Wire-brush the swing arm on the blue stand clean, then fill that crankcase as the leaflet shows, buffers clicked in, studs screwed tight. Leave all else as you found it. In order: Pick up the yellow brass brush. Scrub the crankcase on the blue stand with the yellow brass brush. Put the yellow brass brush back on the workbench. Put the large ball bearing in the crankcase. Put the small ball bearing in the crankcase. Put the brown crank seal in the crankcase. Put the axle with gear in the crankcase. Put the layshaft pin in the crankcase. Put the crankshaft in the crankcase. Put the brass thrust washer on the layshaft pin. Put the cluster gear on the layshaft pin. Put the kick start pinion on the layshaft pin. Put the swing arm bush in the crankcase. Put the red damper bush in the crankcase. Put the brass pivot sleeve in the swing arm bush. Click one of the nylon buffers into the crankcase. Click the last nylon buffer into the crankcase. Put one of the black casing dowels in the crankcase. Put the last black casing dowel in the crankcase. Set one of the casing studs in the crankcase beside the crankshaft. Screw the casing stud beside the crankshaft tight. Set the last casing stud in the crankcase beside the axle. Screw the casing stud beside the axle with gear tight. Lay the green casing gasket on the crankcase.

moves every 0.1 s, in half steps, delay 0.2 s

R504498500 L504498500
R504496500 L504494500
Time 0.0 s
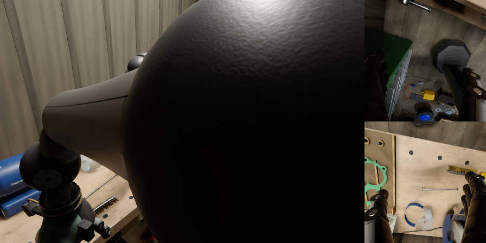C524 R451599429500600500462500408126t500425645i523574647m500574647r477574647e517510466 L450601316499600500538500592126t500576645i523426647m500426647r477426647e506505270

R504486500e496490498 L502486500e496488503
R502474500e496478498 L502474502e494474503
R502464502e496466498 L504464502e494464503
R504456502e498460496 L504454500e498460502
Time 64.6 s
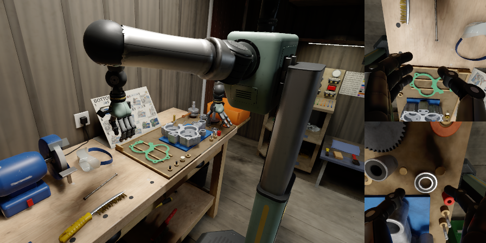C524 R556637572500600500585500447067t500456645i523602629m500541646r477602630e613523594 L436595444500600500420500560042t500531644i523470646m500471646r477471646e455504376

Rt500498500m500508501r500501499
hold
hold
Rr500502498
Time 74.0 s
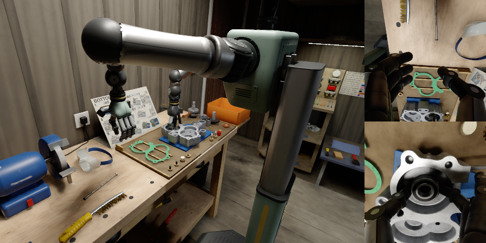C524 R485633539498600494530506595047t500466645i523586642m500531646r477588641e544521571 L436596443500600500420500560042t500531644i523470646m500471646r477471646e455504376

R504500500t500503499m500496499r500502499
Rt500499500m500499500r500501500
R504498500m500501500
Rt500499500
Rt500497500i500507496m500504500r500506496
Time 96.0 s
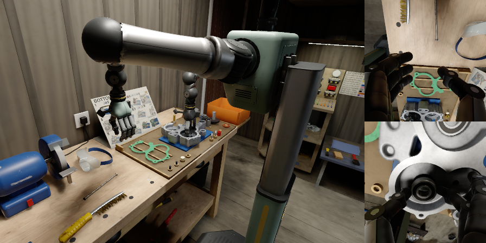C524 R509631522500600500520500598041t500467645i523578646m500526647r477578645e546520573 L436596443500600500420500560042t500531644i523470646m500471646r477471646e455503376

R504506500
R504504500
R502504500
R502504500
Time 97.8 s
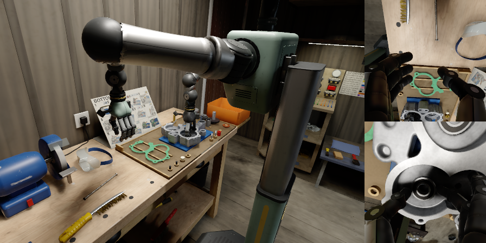C524 R509634522500600500520500598045t500465645i523578645m500528647r477579644e546522572 L436596443500600500420500560042t500531644i523470646m500471646r477471646e455503376

Rt500499500i500506497m500503500r500506497
R502496502t500501500r500505498
R502480502t500502500i500506497r500504498
R504464502i500507496r500504498
R504460502i500508496r500505497
R503464504502500500500i500508496
R502478500i500510494m500502500r500509495
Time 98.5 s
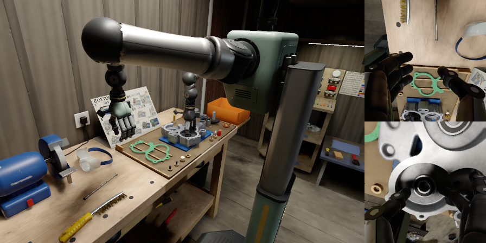C524 R509629522500600499520500598047t500466645i523581644m500530647r477582643e547518574 L436596443500600500420500560042t500531644i523470646m500471646r477471646e455503376

R502492500i500511492r500512492
Ri500511492r500513491
Ri500510493r500510492
R504498502502500500500i500507495r500507495
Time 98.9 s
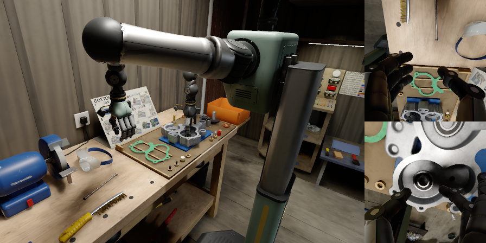C524 R509626522500600500520500598048t500466645i523591638m500532647r477591638e547517574 L436596443500600500420500560042t500531644i523470646m500471646r477471646e455503376

R511498511508498499500i500504497r500504497
R519498523516494498500r500502498
R524500531523490497500i500501499
R524500533523488497500i500501499r500502498
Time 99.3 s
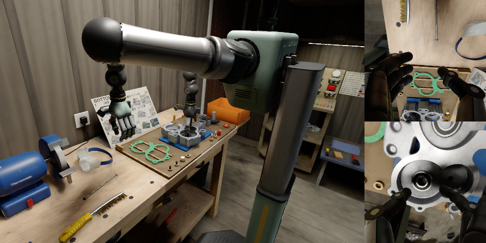C524 R510626523501600503520497598048t500466645i523601630m500532647r477602630e546516573 L436596443500600500420500560042t500531644i523470646m500471646r477471646e455503376

R519504526516492498500
R512508514508496499500i500502498r500504496
R507514507r500504496
R504516502502500500500
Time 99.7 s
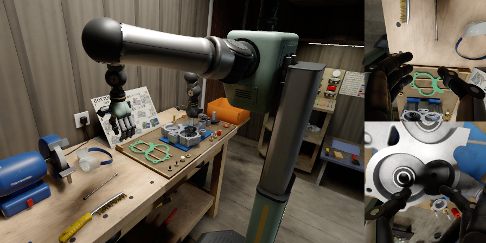C524 R514626530502598517513483598048t500466645i523601631m500532647r477600632e543515570 L436596443500600500420500560042t500531644i523470646m500471646r477471646e455503376

R502510500
hold
hold
hold
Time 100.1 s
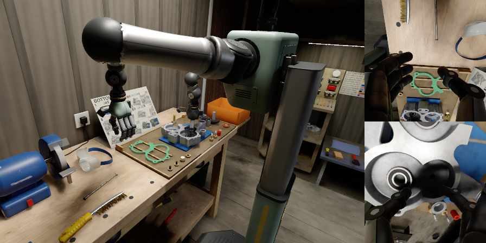C524 R514629530502598519512481597048t500466645i523601631m500532647r477599632e542516569 L436596443500600500420500560042t500531644i523470646m500471646r477471646e455503376

hold
R502500500
R502502498
R502504498
R502504498
hold
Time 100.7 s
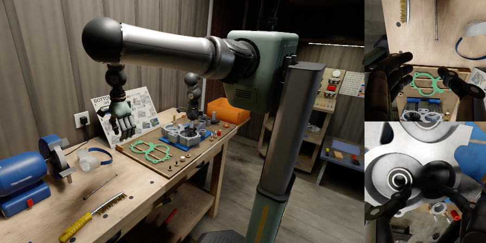C524 R514629530502598519512481597048t500466645i523601631m500532647r477599632e542517569 L436596443500600500420500560042t500531644i523470646m500471646r477471646e455503376

R504502500
R504504500
hold
hold
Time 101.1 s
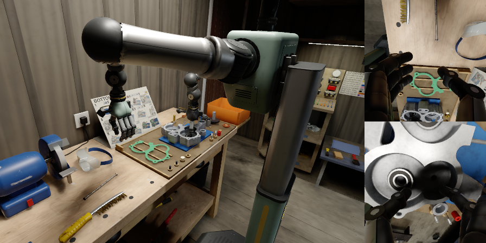C524 R514630530502598519512481597048t500467645i523601631m500532647r477599632e542517569 L436596443500600500420500560042t500531644i523470646m500471646r477471646e455503376

hold
R504484500
R504470500
R502466500
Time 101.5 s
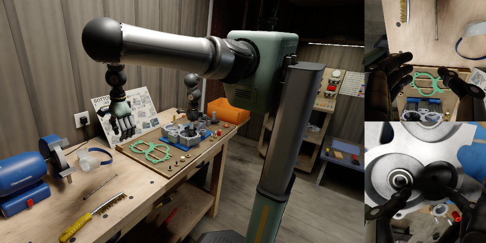C524 R514631530502598519512481597048t500467645i523601631m500532647r477599632e542518569 L436596443500600500420500560042t500531644i523470646m500471646r477471646e455503376

R502470500
R504482500
hold
hold
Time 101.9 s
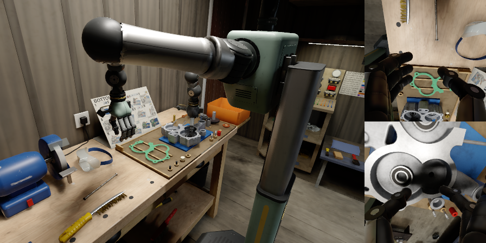C524 R514624530502598519512481597048t500467645i523601631m500532647r477599632e543513570 L436596443500600500420500560042t500531644i523470646m500471646r477471646e455503376

hold
R497500510
R492502517
R494508515
R501514508
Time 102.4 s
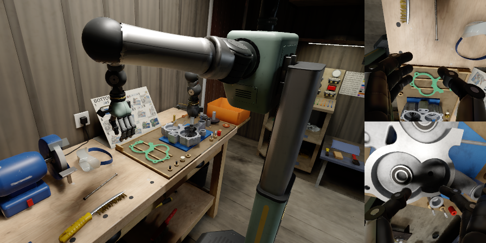C524 R514624531502598519512481597048t500467645i523601631m500532647r477599632e543513570 L436596443500600500420500560042t500531644i523470646m500471646r477471646e455503376

R504518502
R502518500500500500500
R502516500
R504514500
